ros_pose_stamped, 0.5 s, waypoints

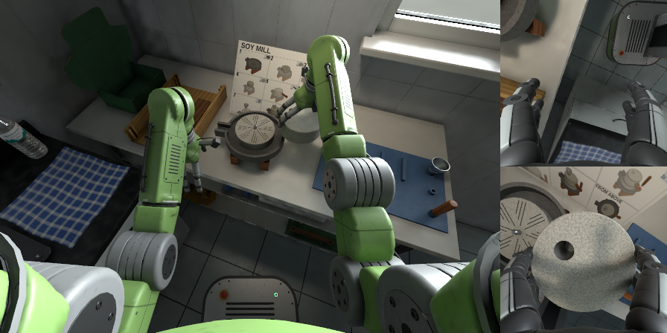R 642 -175 205, 20 2 -98, 19 -98 1, 126, tips 20 -77 144, 18 77 144, -18 79 143, -18 -79 143. L 468 168 160, 0 0 -100, -100 -2 0, 126, tips 18 74 147, 18 -74 147, -18 -74 147, -18 74 147. Base. Camera 107 -2 744, 53 0 -85, 0 -100 0
right_pose: {position: {x: 0.6416, y: -0.1754, z: 0.2045}, orientation: {x: -0.991, y: -0.093, z: -0.100, w: 0.002}}
right_gripper: {position: 0.1261}
right_thumb: {thumb_x: 0.0201, thumb_y: -0.0767, thumb_z: 0.1439}
right_index: {index_x: 0.0184, index_y: 0.0772, index_z: 0.1438}
right_middle: {middle_x: -0.0184, middle_y: 0.0786, middle_z: 0.1428}
right_ring: {ring_x: -0.0184, ring_y: -0.0787, ring_z: 0.1427}
left_pose: {position: {x: 0.4678, y: 0.1678, z: 0.1598}, orientation: {x: -0.714, y: 0.700, z: 0.000, w: 0.001}}
left_gripper: {position: 0.1261}
left_thumb: {thumb_x: 0.0184, thumb_y: 0.0740, thumb_z: 0.1466}
left_index: {index_x: 0.0184, index_y: -0.0741, index_z: 0.1465}
left_middle: {middle_x: -0.0184, middle_y: -0.0741, middle_z: 0.1465}
left_ring: {ring_x: -0.0184, ring_y: 0.0741, ring_z: 0.1465}
base: {forward: 0.0000, left: 0.0000, turn_left: 0.000}

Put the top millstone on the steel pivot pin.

right_pose: {position: {x: 0.6633, y: -0.0536, z: 0.2332}, orientation: {x: -0.963, y: -0.250, z: -0.100, w: 0.021}}
right_gripper: {position: 0.1227}
right_thumb: {thumb_x: 0.0182, thumb_y: -0.0407, thumb_z: 0.1504}
right_index: {index_x: 0.0184, index_y: 0.0174, index_z: 0.1487}
right_middle: {middle_x: -0.0184, middle_y: 0.0199, middle_z: 0.1486}
right_ring: {ring_x: -0.0184, ring_y: -0.0185, ring_z: 0.1485}
left_pose: {position: {x: 0.4665, y: 0.1688, z: 0.1602}, orientation: {x: -0.714, y: 0.700, z: 0.000, w: 0.001}}
base: {forward: 0.0000, left: 0.0001, turn_left: 0.000}
